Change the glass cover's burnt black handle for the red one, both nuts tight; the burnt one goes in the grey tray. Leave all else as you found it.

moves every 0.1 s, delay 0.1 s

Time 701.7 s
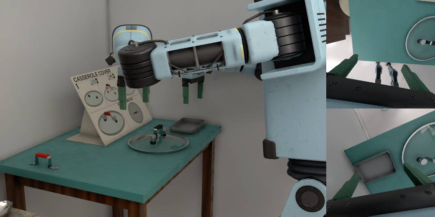C514 R532597671500600499444499417110e606558658 L476578570500600499556501583110e485533495

hold
B501502497
B504507490
B508514481
B512521472
B516526465
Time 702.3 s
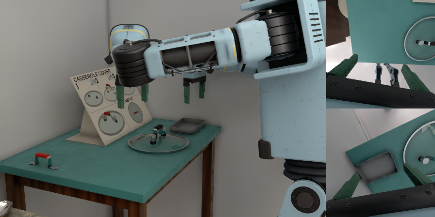C514 R533597672500600499441499419110e606558656 L474578573500600499559501581110e481533497

B518530459
B520532456
B520533455
B519532456
B518529459
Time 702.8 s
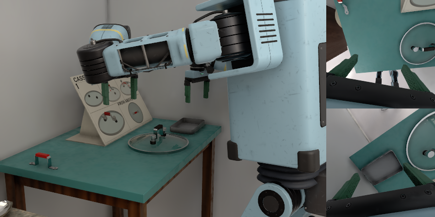C514 R536597674500600499429499430110e606558647 L462578586500600499571501570110e458533509

B516525465
B512520472
B508514481
B504507490
hold
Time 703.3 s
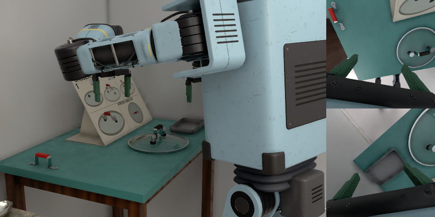C514 R539597675500600499422499438110e606558640 L455578595500600499578500562110e442533521

hold
hold
hold
hold
R497500497500492500460 L506504505500508500460
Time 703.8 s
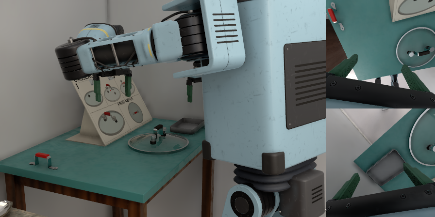C514 R539597675500600499422499438110e606558640 L456578596500600499578501562110e442533521

R495500495500484500460 L513507511500516500460
R493500494500481500460 L516509513500519500460
R493500493500482500473 L515508513500520500470
R493501493500482500500 L514509512500519500500
R493501493500481500500 L515509512500519500500
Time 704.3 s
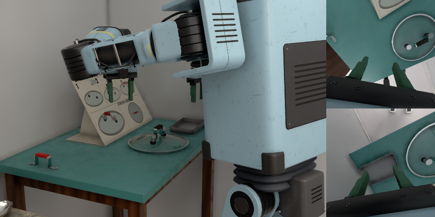C514 R536597672500600499443499418060e605558640 L462582601500600499593500535060e444534527

R493500493500481500500 L516509512501519500500
R493500494500482500500 L515508513501519500500
R493500494500482500500 L514508512500519500500
R493501493500482500500 L515509512500519500500
R493500493500481500500 L515509512500519500500
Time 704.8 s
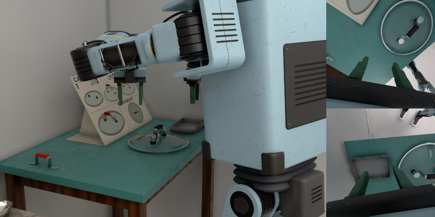C514 R532598669500600499475499403060e603557640 L470586608500600499600500500060e449536534

R494500493500481500500 L515508513501519500500
R493500494500482500500 L515508513501519500500
R493501494500482499500 L515509512500519500500e509499513
R493500494500482500500 L515509512500519500500
R493500493500482500500 L514508512500519501500
